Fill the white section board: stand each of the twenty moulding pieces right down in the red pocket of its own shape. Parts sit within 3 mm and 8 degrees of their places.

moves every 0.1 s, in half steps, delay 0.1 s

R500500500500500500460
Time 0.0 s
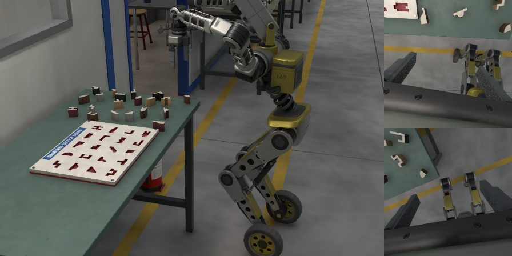C525 R504660834500600500546500589110e561618876 L487656745500600500545500589110e543615702

R498514494500498500460
R494536484502494502460
R491560474502488504465
R489580466504482508500
R487590460504478510500e478522491
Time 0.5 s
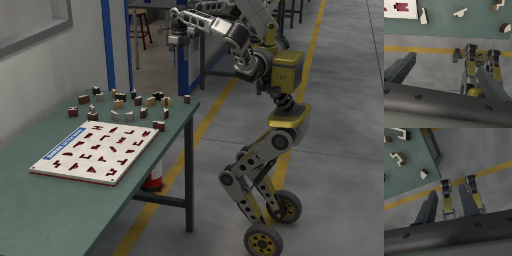C525 R502671829497600501538500593039e558622876 L487656745500600500545500589110e543615702

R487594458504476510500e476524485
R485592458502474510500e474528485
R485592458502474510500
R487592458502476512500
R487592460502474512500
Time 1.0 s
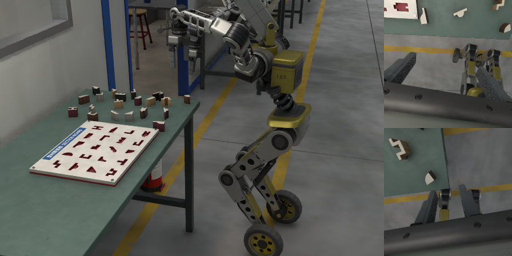C525 R499694818488599502518500598039e552628873 L487656745500600500545500589110e543615702

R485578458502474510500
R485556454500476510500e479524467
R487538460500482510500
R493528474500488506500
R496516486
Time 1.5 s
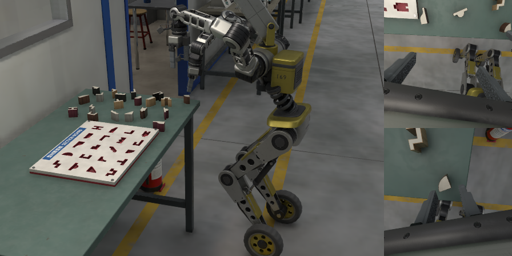C525 R496710807479598500498500600039e546636866 L487656745500600500545500589110e543615702

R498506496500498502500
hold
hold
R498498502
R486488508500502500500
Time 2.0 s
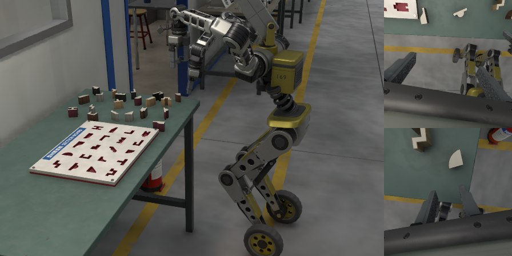C525 R495712806478598500496500600039e545637865 L487656745500600500545500589110e543615702

R470480515498506500500
R457488523498508500500
R453502525500510500500
R463512519502508500500
R480516509500506500500
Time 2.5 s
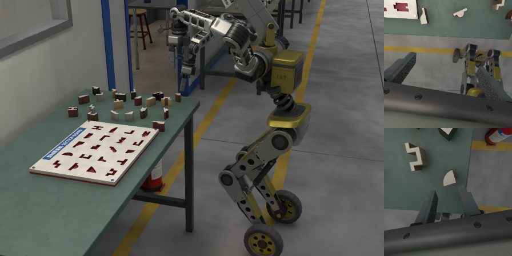C525 R486710811478598500502500600039e544639865 L487656745500600500545500589110e543615702

R492512504500504500500
R498504502
hold
hold
R500512500e500498496
R500526500
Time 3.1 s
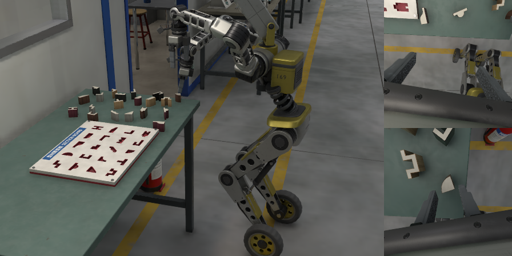C525 R485712812478598501505500600039e543641864 L487656745500600500545500589110e543615702

R500534498
R500534498
R500528500
R500520500
R500510500
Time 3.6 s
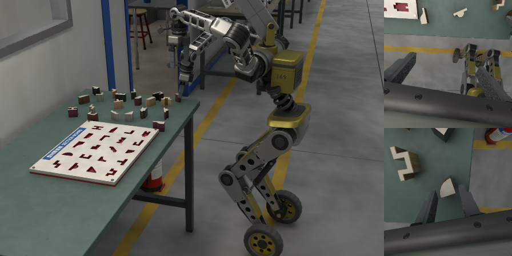C525 R485720812478598501505500600039e542645863 L487656745500600500545500589110e543615702

R500504500
hold
R500500500500500500461
R500498500
hold
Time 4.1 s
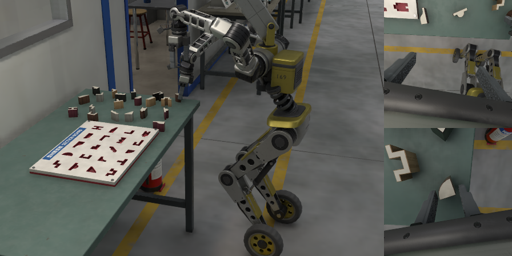C525 R485721812478598501505500600034e542645863 L487656745500600500545500589110e543615702

hold
R500494500
R500486500
R500470500
R500454502
